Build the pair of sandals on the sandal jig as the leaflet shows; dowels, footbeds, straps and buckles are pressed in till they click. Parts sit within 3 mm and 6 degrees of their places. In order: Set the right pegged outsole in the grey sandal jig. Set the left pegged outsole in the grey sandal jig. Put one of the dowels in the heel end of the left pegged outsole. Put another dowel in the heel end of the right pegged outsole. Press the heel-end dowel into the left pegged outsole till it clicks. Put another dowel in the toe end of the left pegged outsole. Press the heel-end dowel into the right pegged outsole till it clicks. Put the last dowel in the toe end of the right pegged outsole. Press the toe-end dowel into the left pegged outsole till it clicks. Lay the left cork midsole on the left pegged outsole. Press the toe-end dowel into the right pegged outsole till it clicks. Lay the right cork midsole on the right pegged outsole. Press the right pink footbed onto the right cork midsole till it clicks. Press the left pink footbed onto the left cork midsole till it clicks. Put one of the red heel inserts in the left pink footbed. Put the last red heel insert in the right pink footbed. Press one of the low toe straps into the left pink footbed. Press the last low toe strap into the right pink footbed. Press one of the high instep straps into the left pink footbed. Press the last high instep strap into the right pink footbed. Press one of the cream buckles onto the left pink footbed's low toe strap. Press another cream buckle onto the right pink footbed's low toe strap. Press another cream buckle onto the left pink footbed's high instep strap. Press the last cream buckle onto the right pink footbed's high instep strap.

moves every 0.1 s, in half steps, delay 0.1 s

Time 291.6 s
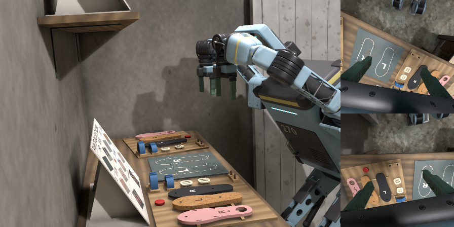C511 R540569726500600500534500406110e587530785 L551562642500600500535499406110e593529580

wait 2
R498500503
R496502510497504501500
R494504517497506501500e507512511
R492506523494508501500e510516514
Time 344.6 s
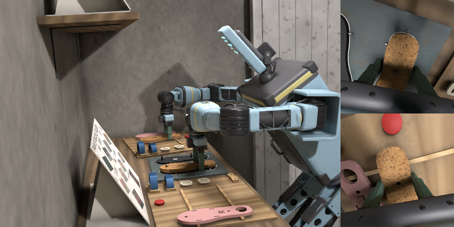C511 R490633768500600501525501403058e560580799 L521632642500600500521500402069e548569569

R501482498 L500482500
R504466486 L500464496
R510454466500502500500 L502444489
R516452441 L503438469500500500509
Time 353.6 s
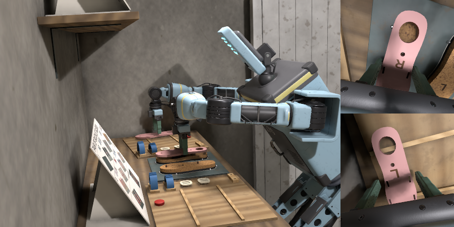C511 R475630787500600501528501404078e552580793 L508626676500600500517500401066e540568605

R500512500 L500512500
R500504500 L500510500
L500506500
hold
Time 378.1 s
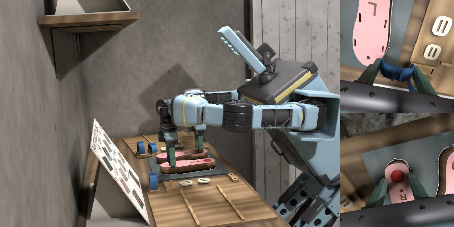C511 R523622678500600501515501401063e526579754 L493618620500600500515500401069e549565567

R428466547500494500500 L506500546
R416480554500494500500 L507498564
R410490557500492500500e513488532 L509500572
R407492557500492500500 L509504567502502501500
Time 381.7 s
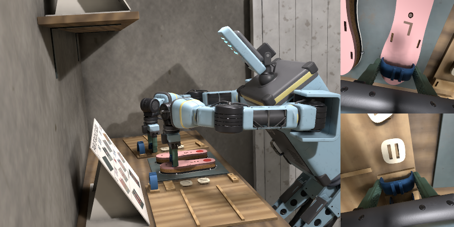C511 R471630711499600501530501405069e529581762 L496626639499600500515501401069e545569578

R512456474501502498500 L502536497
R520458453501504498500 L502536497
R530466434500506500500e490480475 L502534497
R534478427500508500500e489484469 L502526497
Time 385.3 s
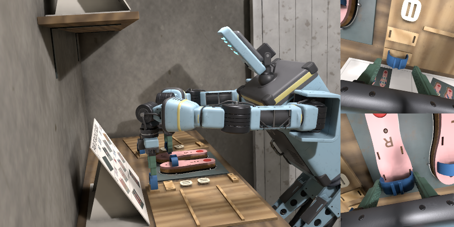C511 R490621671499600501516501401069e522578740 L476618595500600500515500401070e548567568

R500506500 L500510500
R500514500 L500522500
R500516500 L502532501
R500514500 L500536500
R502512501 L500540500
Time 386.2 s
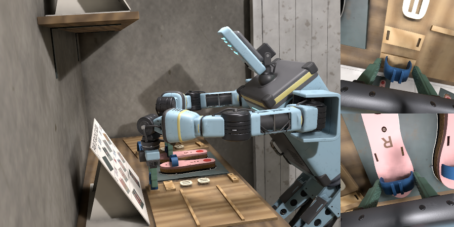C511 R491626671499600501516501401069e522580741 L476630595500600500515500401070e548574567

L500504500
hold
L500500500500498500478
L500500500
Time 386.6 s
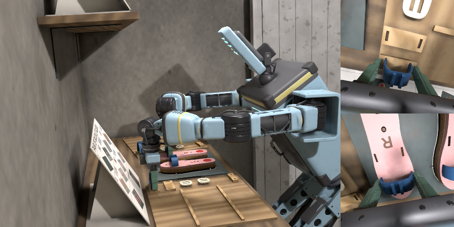C511 R491626671499600501516501401069e522580741 L476632595500600500516500401069e548574567

hold
hold
hold
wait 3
R499516502e501502503 L501488503
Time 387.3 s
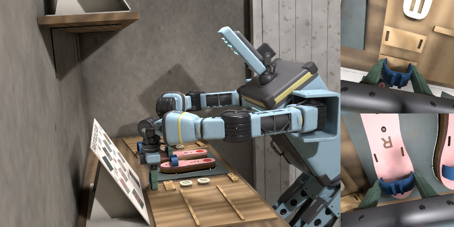C511 R491626671499600501516501401069e522580741 L476632595500600500516500401057e548574567

R501526503e504508509 L504474505
R501532503e504514509 L509458515
R501538503e503518507 L520448529
Re502518504 L535444550
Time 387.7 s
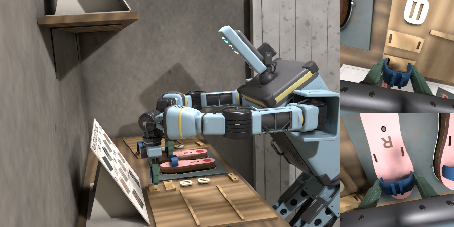C511 R491626671498600500516500401069e523580741 L478625597500600500516500401057e549571567

L545450567
R501528503499500497500 L548464573e504472498
R502518501 L549474569e503476499
R500510500 L536484551
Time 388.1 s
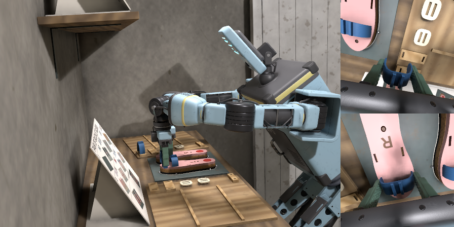C511 R491626671498600500516500401069e523580741 L488615611499600499516499401057e550565565

R500504500 L522490533
L509496515
R500502500
hold
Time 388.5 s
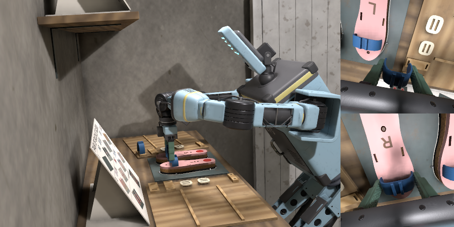C511 R491626671498600500516500401069e523580741 L493612617500600500516500401057e551563566

L500502500
R500502500499500497511 L500502500
hold
hold
hold
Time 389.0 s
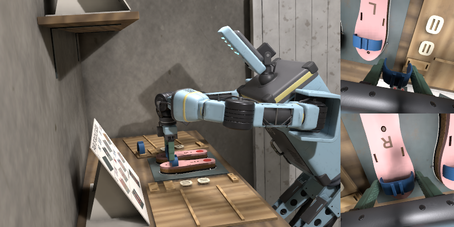C511 R491626671499600500516500401080e523580741 L493613617500600500516500401057e551563566

R500498500
R500488500
R500474500 L502500501
R499452502 L505494508
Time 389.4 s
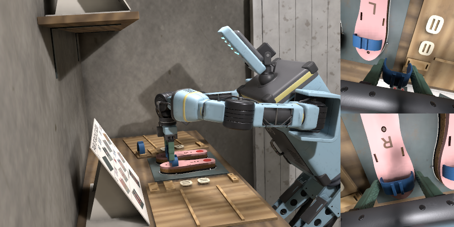C511 R491625671499600500516500401080e522579741 L493613617500600500516500401057e551563565

R496438507502498501490 L513490517
R482438522e501462506 L529492537
R465450537500496500500e503468514 L542498557
R447468558500494500500e503480518 L551504573
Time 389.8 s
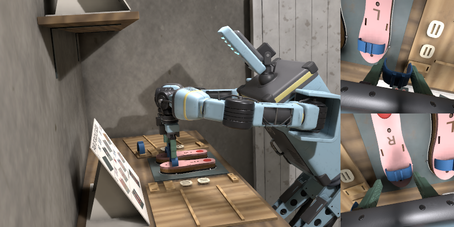C511 R488612674499600500517501401070e523572742 L497611623500600500516500401057e550562567

R434484572501492498500e505488522 L555512577
R426498576501492498500 L552526568
R427506575500490500500 L540538553
R427512575500490500500 L523536531
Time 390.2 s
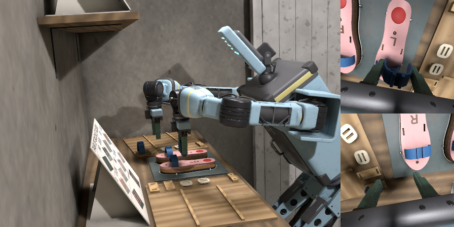C511 R473609690500600501523501403070e523571746 L508615638499600500516500401057e548563571

R430516574500492500500 L510528511
R438522565502494501500 L500516500
R451528552502494501500
R472530530 L500500500
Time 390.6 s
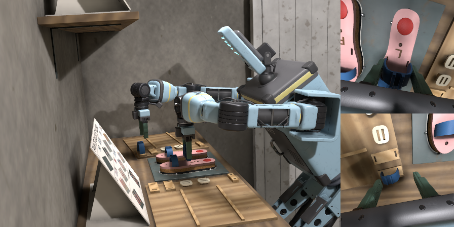C511 R461612703500600500528500404070e523571745 L510620640500600500516500401057e547565572

R489526510
R497514501
hold
hold
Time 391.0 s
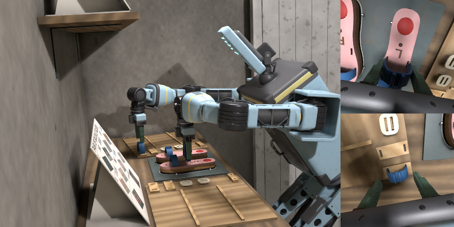C511 R457617707500600501530501405070e523574745 L510620641500600500516500401057e547565572

R501510498 L498506499
R501522498 L498514499
R498532499 L498516499e501498498
R498536499e503510507 L500512500e503500499
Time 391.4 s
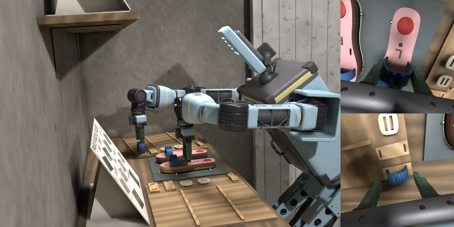C511 R457621707500600501530501405070e523576745 L510622640500600500516500401057e547566572

R500538500 L500510500e500502500
R500538500 L500512500e499504502
R500534500 L500512500e500504500
R500526500 L500514500e500510496
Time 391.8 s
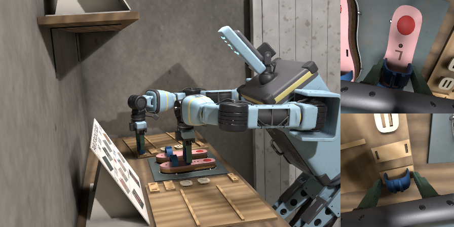C511 R457629707500600501530501405070e523578745 L510624640500600500516500401057e547566572

R500514500
hold
hold
hold
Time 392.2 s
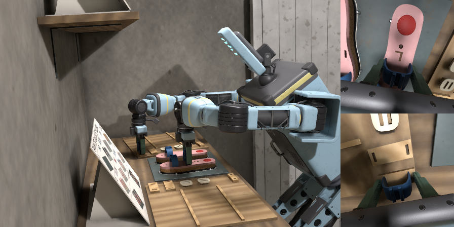C511 R457631707500600501530501405070e523580746 L510625640500600500516500401057e547567572

R500500500500500500478
hold
hold
hold
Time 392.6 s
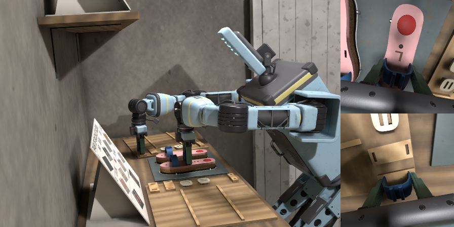C511 R457631707500600501530501405057e523580746 L510625640500600500516500401057e547567572

hold
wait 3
R501490498 L501514498
R507476497 L502524497
R520460487500502500500 L502532497
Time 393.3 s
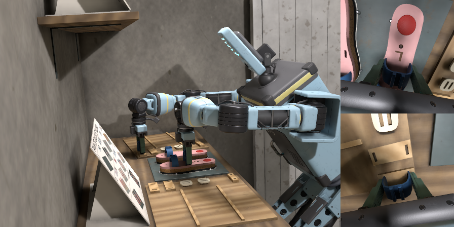C511 R457630707500600501530501405057e523579746 L510625640499600500516500401057e547567572

R534450476 L503536495
R552450462500504500500 L502536497
R569456451498506499500 L502534497
R574464447499506497500e507486516 L502526497
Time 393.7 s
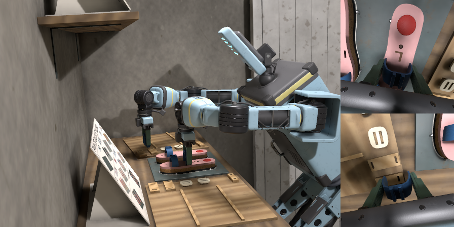C511 R467619701499600501527501404057e524576750 L510625640499600500516501401057e547568571

R567474450501506498500e505488508 L501518498
R550482463501506498500e502494501 L501510498
R531492477e500498500 L500504500
R515496488
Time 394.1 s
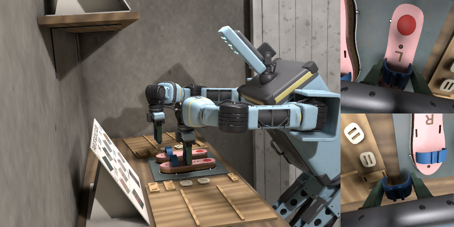C511 R480614691500600501523501403057e525574752 L510625640499600500516500401057e547567572

L500502500
hold
hold
L500502500500500500511
hold
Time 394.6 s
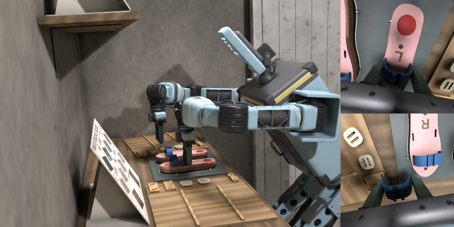C511 R481614690500600501523501403057e525574752 L510625640499600500516500401057e547567571

hold
hold
L500498500
L500488500
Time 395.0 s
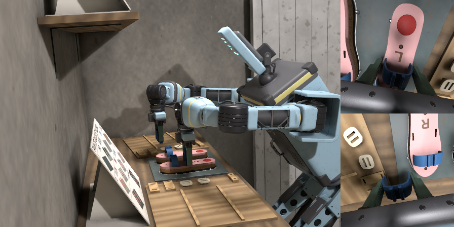C511 R481614690500600501523501403057e525574752 L510626640499600500516500401068e547567572

L500472500
L500448500
R503498499 L501430498
R508494495500502500500 L501424491
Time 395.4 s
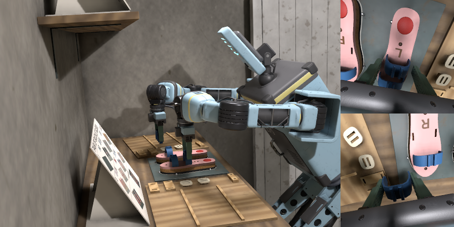C511 R481614690500600501523501403057e525574752 L510615640499600500516500401068e548563572

R516488489 L498434477500500500488e513466487
R539486472500502500500 L494460449e520476468
R560488457500504500500 L494488423
R576496446500508500500e498490492 L492516405501502498500
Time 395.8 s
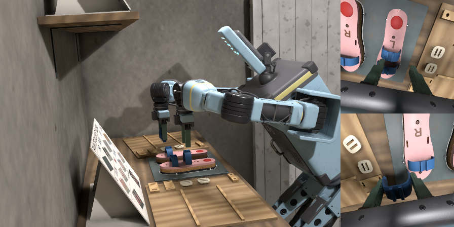C511 R489611685500600501521501402057e525573751 L509606630499600500516500401056e552558565

R580506444500508500500e497482486 L490534399
R569526454500506500500e498496489 L490544399
R549542467498504499500 L491548402
R525542483 L491546414497500501500
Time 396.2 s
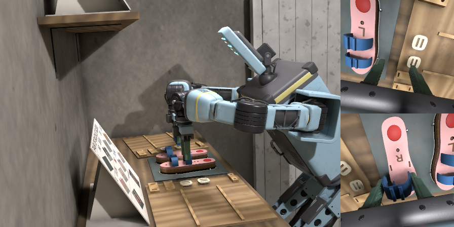C511 R503616675499600501516501401057e524572748 L507614609499600501515501401056e560564551

R509532494 L494544427
R501516498 L496534457
L497528482500500500500e508504491
L499514497e500498500
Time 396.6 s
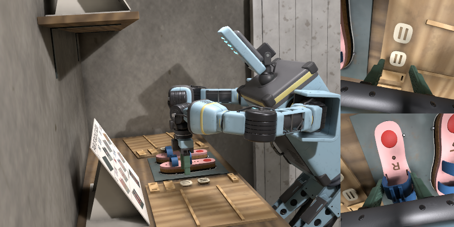C511 R504620674500600500516500401057e524574748 L506622598500600500515500401056e564568546

hold
L500500500
hold
L500502500
R500506500 L500510500
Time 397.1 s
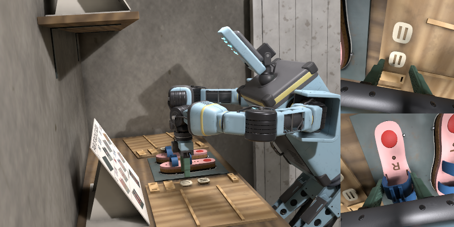C511 R504620674500600500516500401057e524574748 L506623598500600500515500401056e564568546

R499512502 L500520500
R499516502 L500532500
R500514500 L500540500
R500512500 L500536500
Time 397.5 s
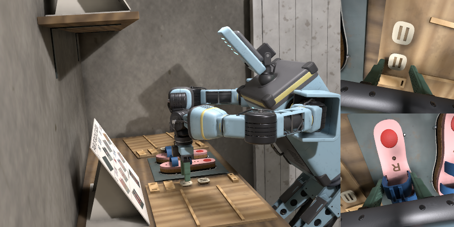C511 R504623674500600500516500401057e524576748 L506629598500600500515500401056e564571546

R500512500 L500526500
R500512500 L500514500
R500512500
R500508500
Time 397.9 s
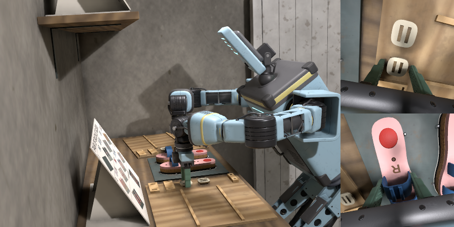C511 R504625674500600500516500401057e524577748 L506633598500600500515500401056e563573546

hold
L500500500500500500479
hold
hold
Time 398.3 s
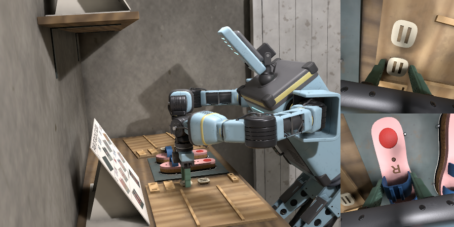C511 R504625674500600500516500401057e524577748 L506633598500600500515500401043e564573546

hold
hold
L498500499500500500492
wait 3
R501514503 L500490504
R501524503 L497480512
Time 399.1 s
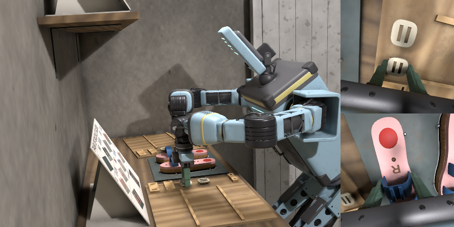C511 R504625674499600500516500401057e524577749 L506632598499600500515500401042e563573546

R501530503 L493466526
R501536503 L489458540
R501536503 L484456551e473472535
R501534503 L483460558
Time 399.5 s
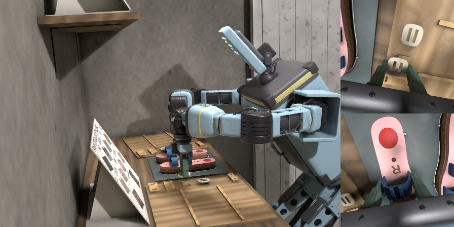C511 R504626674499600500516500401057e524578749 L504624606499600500515500401042e559569551

R501526503 L485472547
R501516503 L491486530
R500510500 L493492515
R500504500
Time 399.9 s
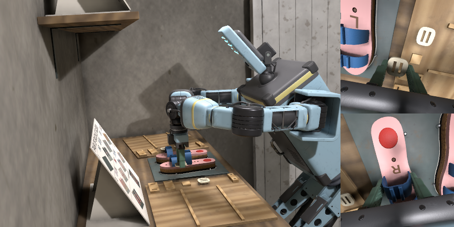C511 R504625674499600500516500401057e524578749 L502619613500600500515500401042e555566557

R500502500
hold
hold
R500502500501500498511
hold
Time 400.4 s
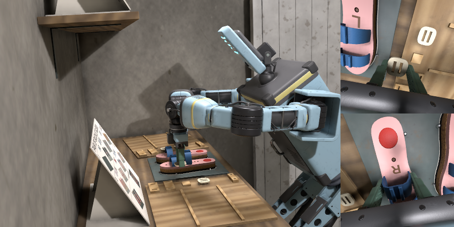C511 R504625674499600500516500401057e524578749 L502619613499600500515500401042e555566557

hold
hold
R500492500
R500480500
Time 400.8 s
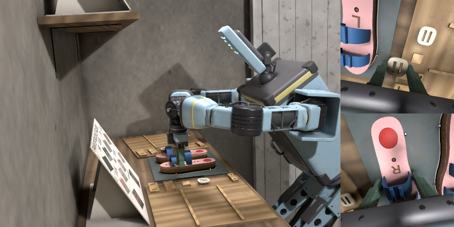C511 R504625674500600501516501401068e524577748 L502619613499600500515500401042e555566557

R500460500
R500438500e499464497
R498426506e502456501 L500498504
R495424516 L497494512
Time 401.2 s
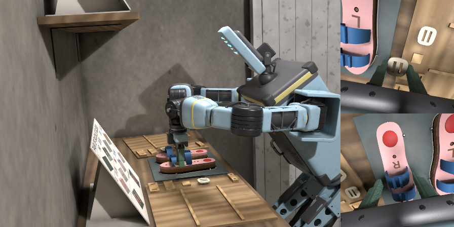C511 R504613675500600501516501401068e524571748 L502619614500600500515500401042e555567557

R483444534500498500488 L492486531
R472476560 L488482549
R462504583500498500500 L483476568e469482556
R458528592500496500500 L480474580e465480570
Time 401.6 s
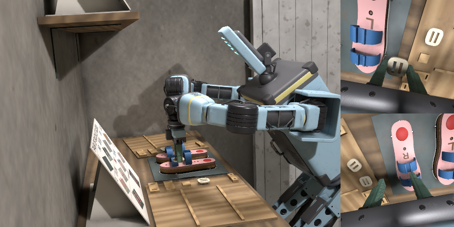C511 R499606687500600501517501401056e527568756 L499615623500600500515500401042e551564565

R456540593500496500500 L480478580e467482574
R456546593500496500500 L482488569500502500500
R459546588500496500500 L489500547
R464546576 L494512525500500500500
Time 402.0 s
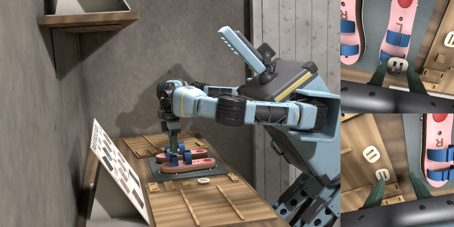C511 R490615704500600500520500402056e531573766 L496612637500600499514499401042e546562576

R476538553e517510530 L497514508
R487532528 L500508500
R495520508
hold
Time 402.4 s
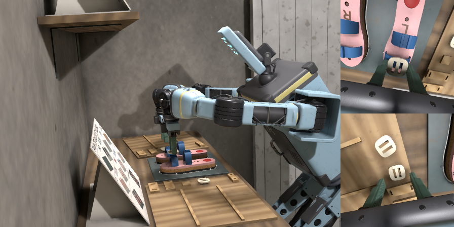C511 R486622714500600500521500402056e534576773 L496614639500600499514499401042e545563579

R500502500
hold
R500500500500498500500
hold
hold
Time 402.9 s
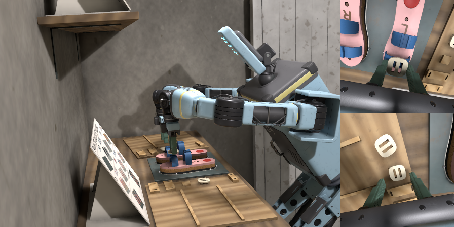C511 R486623714500600500521500402056e535576773 L496614639500600499514499401042e545563579

R501510498 L500506500
R501522498 L500512500
R500534500 L500516500
R498540499 L500514500
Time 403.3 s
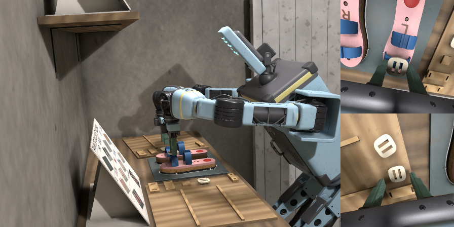C511 R486626714500600500522500402056e535578773 L496616639500600499514499401042e545564579

R500536500 L500512500
R500526500 L500510500
R500512500 L500510500501498498500
R500504500 L500510500
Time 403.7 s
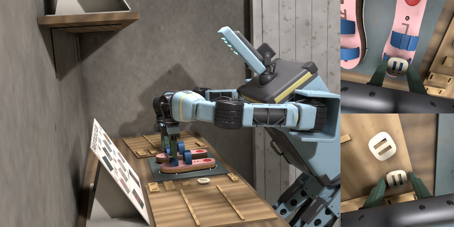C511 R486633714500600500522500402056e535581773 L496618639500600500514500401042e545566579

L500506500500500500500
R500500500499500502479 L500506500
hold
hold
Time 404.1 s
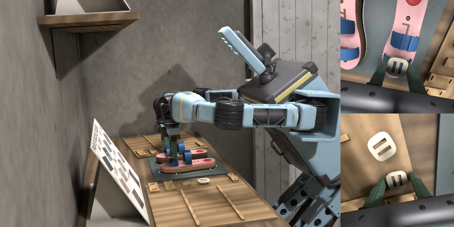C511 R486633714499600500522500402044e535581774 L496619639500600500515500401042e545566579

hold
hold
R499500497500500500492
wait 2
R500490493 L501516498
R501480487 L501526498
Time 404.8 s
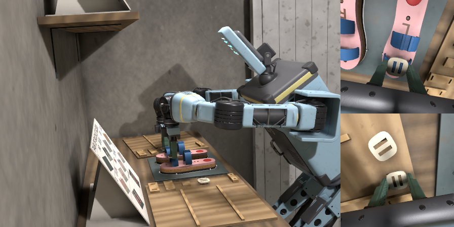C511 R486632714499600500522500402042e535581774 L496619639500600500515500401042e545566578

R503466473 L502532497
R502458459501502498500 L502538497
R504456446 L502538497
R503460438500502500500e477476457 L502536497
